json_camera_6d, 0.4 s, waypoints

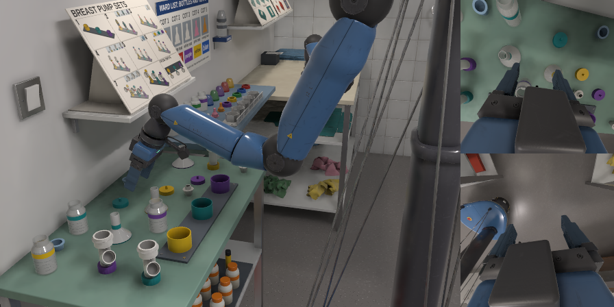R 331 -217 1865, 2 92 39, 30 -38 88, 94. L -248 68 1234, -38 80 47, 30 -37 88, 70. Base. Camera 1485, -2 -92 -39
{"right": {"position": [0.331, -0.217, 1.865], "rotation": [-0.955, -0.093, 0.283, 0.297, -0.375, 0.878], "gripper": 0.094}, "left": {"position": [-0.248, 0.068, 1.234], "rotation": [-0.874, -0.476, 0.098, 0.302, -0.374, 0.877], "gripper": 0.070}, "base": [0.000, 0.000, 0.000]}

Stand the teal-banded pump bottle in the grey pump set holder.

{"right": {"position": [0.331, -0.217, 1.865], "rotation": [-0.955, -0.093, 0.283, 0.297, -0.376, 0.878], "gripper": 0.094}, "left": {"position": [-0.399, 0.098, 1.196], "rotation": [-0.805, -0.592, 0.027, 0.302, -0.371, 0.878], "gripper": 0.070}, "base": [0.000, 0.000, 0.000]}
